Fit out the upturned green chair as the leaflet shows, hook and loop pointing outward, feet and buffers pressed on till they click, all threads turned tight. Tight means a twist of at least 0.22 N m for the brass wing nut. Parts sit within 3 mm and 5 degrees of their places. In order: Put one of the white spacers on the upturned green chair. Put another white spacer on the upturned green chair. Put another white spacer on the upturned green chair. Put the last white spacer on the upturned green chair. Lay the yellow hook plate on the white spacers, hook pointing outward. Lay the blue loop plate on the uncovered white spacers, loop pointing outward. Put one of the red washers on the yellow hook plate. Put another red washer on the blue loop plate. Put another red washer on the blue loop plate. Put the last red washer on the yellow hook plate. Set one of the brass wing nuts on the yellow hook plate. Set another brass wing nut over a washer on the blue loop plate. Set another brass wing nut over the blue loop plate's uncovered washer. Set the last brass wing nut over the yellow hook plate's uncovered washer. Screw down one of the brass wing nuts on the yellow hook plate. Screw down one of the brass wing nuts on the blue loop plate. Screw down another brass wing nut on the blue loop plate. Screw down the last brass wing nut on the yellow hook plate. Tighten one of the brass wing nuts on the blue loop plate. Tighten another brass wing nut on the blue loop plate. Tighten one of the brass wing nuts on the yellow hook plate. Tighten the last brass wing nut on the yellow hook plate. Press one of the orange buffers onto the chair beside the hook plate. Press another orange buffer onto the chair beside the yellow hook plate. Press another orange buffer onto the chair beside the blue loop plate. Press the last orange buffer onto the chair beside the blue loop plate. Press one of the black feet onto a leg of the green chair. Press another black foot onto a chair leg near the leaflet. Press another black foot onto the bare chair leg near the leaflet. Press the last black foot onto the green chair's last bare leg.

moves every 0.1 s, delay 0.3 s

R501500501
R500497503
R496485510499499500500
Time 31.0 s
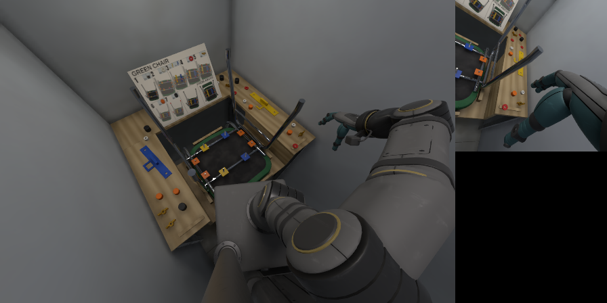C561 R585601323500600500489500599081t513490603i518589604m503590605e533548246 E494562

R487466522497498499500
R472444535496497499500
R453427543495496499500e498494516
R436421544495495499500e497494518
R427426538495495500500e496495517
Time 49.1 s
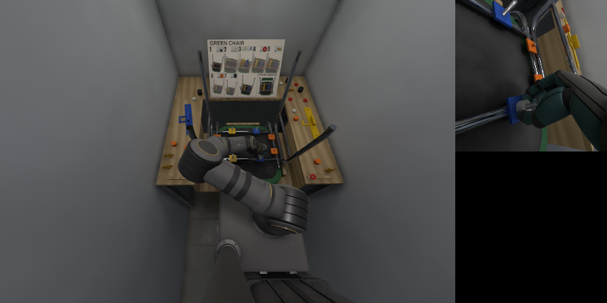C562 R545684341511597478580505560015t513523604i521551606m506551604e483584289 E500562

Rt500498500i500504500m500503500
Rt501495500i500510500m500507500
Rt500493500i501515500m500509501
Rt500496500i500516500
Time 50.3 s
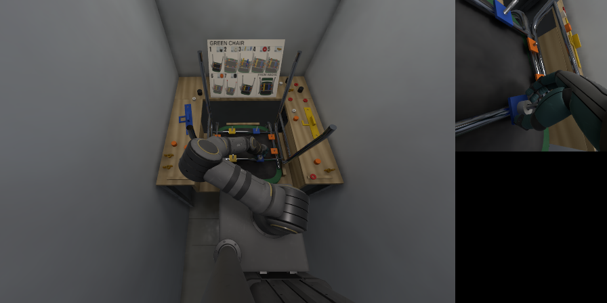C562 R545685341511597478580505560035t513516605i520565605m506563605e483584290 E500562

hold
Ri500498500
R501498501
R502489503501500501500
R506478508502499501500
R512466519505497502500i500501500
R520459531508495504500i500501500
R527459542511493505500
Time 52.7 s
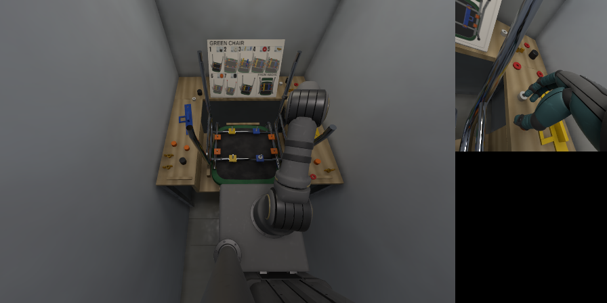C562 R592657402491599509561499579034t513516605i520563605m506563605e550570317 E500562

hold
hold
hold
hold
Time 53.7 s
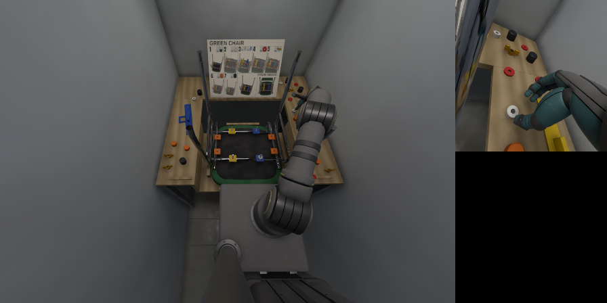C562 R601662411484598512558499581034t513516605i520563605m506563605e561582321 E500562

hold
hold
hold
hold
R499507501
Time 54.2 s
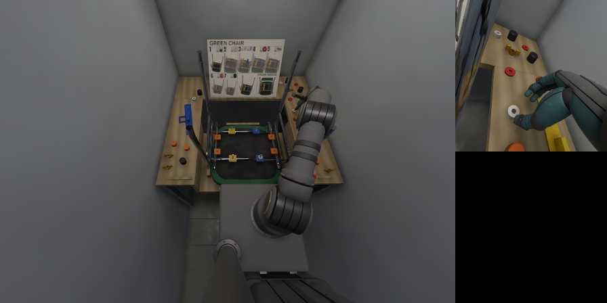C562 R601662411484598512557499582034t513516605i520563605m506563605e562582321 E500562

R497514501
R497520502
R496522502
R497519502
R498515502t500503500i500497500m500497500
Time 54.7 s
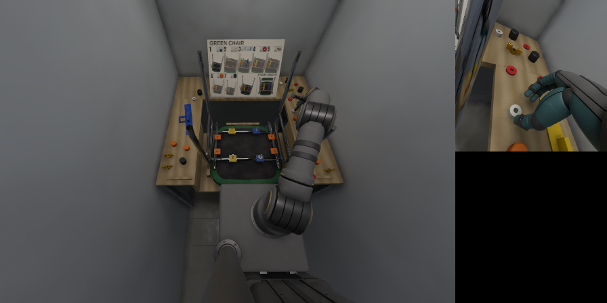C562 R601664411484598512557499582034t513516605i520563605m506563605e562583321 E500562

R499510501t500506500i500494500m500495500
R499507500m500495500
Rt500505500i500494500m500495500
Rt500505500i500494500m500495500
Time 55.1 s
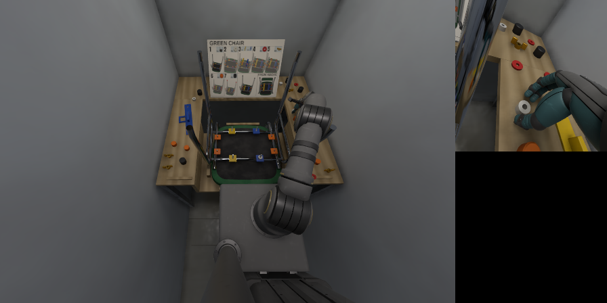C562 R600670412484598512557499582032t513517605i520561606m506561605e562587322 E500562

Rt500505500i500494500m500495500
R500501500t500505500i500494500m500495500
Rt499500500i500499500m500495500
Rt500503499i500497499m500499499
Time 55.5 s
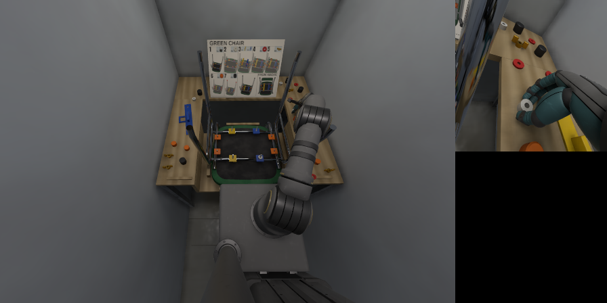C562 R600671412484598512557499582019t513523605i520554606m506556605e562588323 E500562

Rt500509497i499495498m499497498
Rt501515496i499493498m499496498
Rt501516495m499494498
Ri499493498
R500499499t502514496
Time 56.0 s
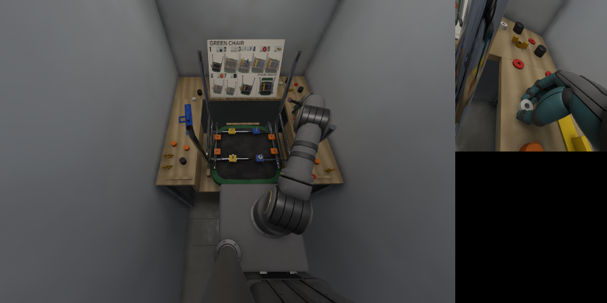C562 R600671412484598512557499582016t513524605i520551606m506554605e562588323 E500562

R496490497
R490480494500498499500
R478472486500496498500t501509497i498494498m500495498
R467469476500493497500
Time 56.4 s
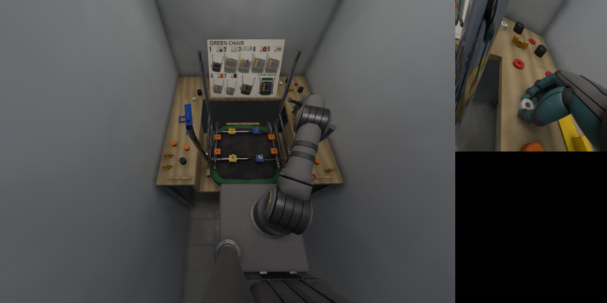C562 R600671412484598512557499582014t513526604i521551606m505554605e562588323 E500562

R455472466500491496500
R447476460500489496500t501511497
R441482457499488495500t501513497i499493498
R438486456499487495500t501514496m500494498
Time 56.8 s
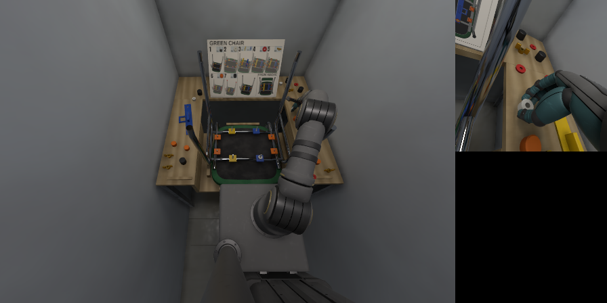C562 R594664408486598512554498584014t513526604i520551606m505553605e560578319 E500562

R437491457499486495500
R436495458498485495500
R435501461497483496500
R433507464496482497500
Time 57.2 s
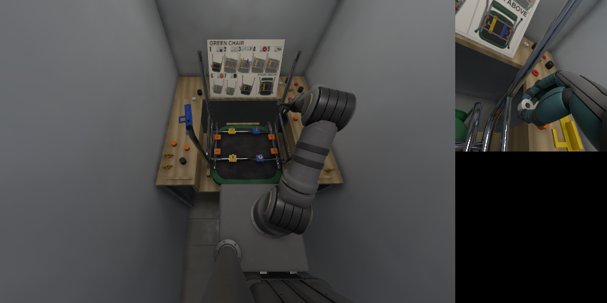C562 R577658396489599510544495590014t513526605i520551606m505553605e555562310 E500562

R434515467496479499500
R434520469495478501500
R437521467495476503500
R440519464495475505500
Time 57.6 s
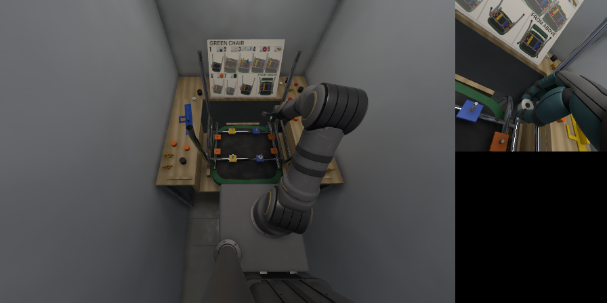C562 R557657383493600507528495596014t513526604i520551606m505553605e550554302 E500562

R443514458495475506500
R446510453496476507500
R448506448496476507500
R450505445497477508500e526504492
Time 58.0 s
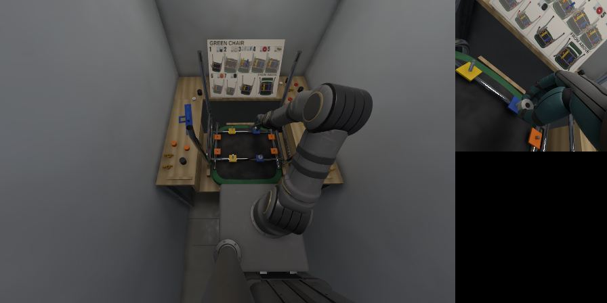C562 R537664372491600500503501600014t513526604i520551606m505553605e551554301 E500562

R453506446497478507500e525508496
R458509450498479507500e523511502
R468514461498483505500e518515510
R478516473499487504500
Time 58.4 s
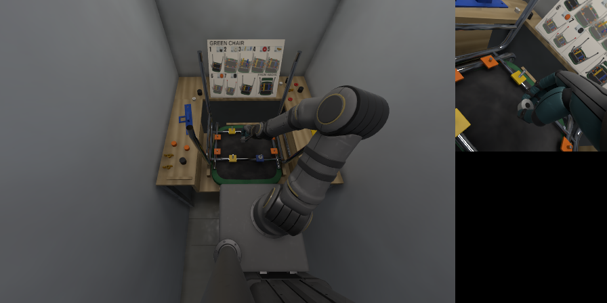C562 R520667356485599492477504597014t513526604i520551606m505553605e558554299 E500562

R488514485499492502500
hold
hold
R500501499
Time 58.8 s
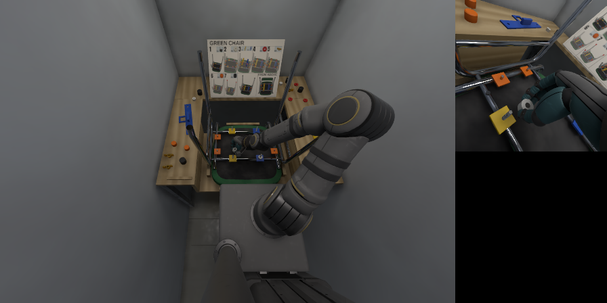C562 R508670343482597487458504591014t513526604i520551606m505553605e564558301 E500562

hold
Ri498492497
hold
hold
R501499501
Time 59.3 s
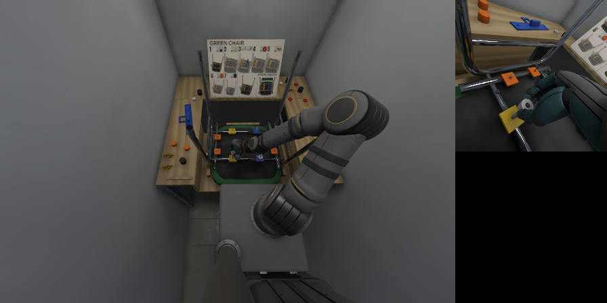C562 R507673341482597486454504589014t513526604i520551606m505553605e565560303 E500562

hold
hold
hold
R501503500501500499500
R501506499502500498500
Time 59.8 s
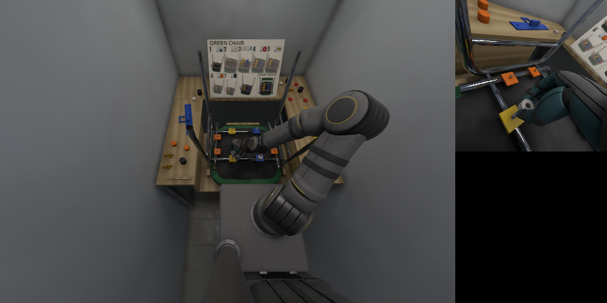C562 R507672341481597486455504589014t513526605i520551605m505553605e565560302 E500562

R500507499
R500506499
R500504500
R501504500
R501505500
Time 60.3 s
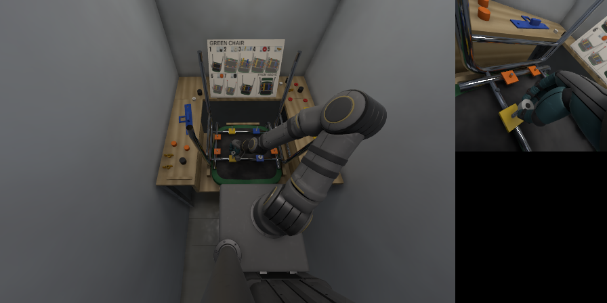C562 R507674341483598487455504589014t513526605i520551605m505553605e564560304 E500562

R500506500
hold
hold
hold
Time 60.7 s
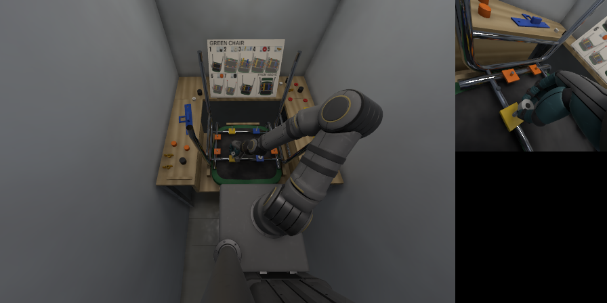C562 R507675340483598488455503589014t513526605i520551605m505553605e564561305 E500562

hold
R501507500
R500515499
R500521499
R500522499
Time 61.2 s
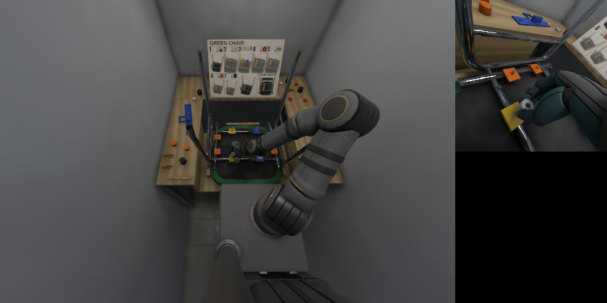C562 R507676340483598488455503589014t513526605i520551605m505553605e564562306 E500562

R501517500
R501512500t501510497i499494498m500496498
R500506500t500503499i500498499m500499499
R500502500t500499500i500501500m500501500
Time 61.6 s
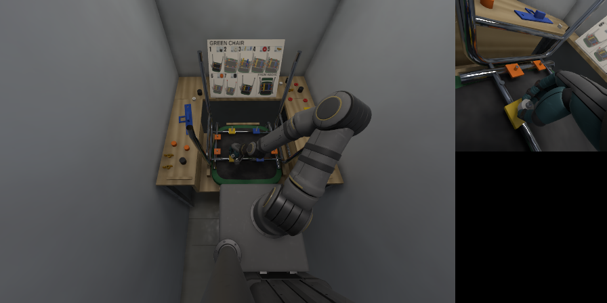C562 R507682340483598488455503589014t513526605i520551605m505553605e565567310 E500562

Rt500499500i500501500m500501500
Rt500499500i500502500m500502500
Rt500498500i500503500m500503500
Rt500495500i500507500m500506500
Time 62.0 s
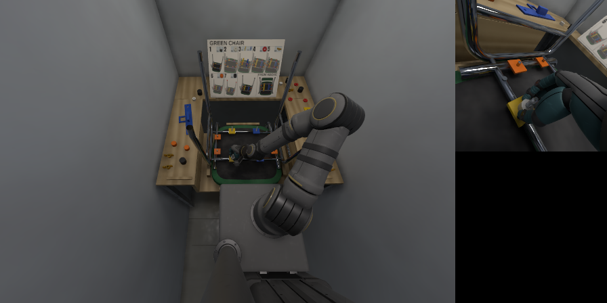C562 R507685340483598488455503589016t513524605i520552605m505554605e565570312 E500562

Rt500492500i500509500m500508501
Rt500494500
hold
Rm500501500
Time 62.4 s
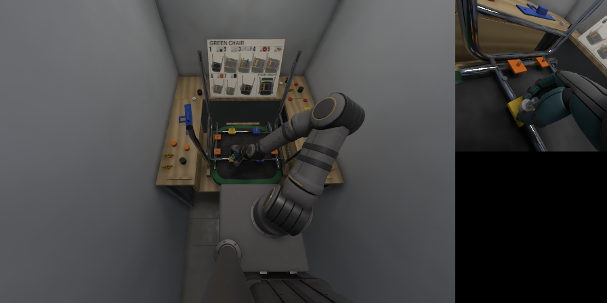C562 R507685340483598488455503589022t512522605i520555605m505557605e565570312 E500562

hold
Rm500499500
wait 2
R500490502
R499480505
R495467511499502499500
